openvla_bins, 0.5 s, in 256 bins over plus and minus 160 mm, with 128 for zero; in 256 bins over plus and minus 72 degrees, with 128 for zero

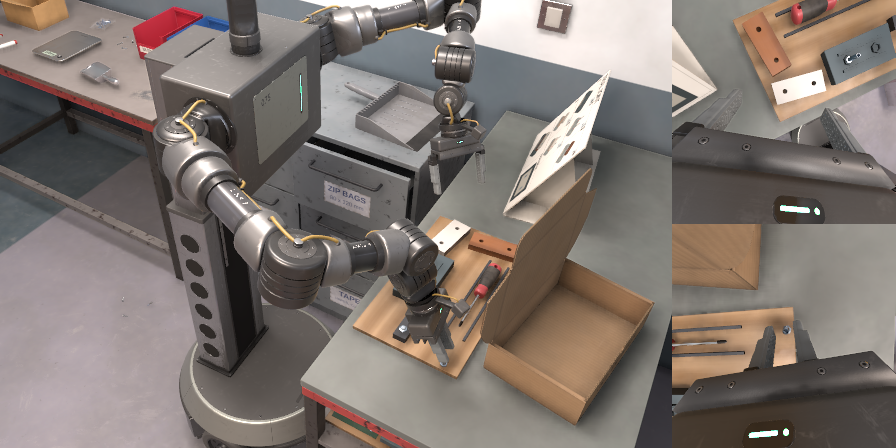R 221 255 1309, 38 80 47, -42 60 -68, 26. L 301 -98 1579, 16 94 30, -93 24 -27, 110. Base. Camera 1114, 0 -75 -66

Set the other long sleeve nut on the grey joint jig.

128 141 139 128 128 128 60 128 128 128 128 128 128 255 128 128 128
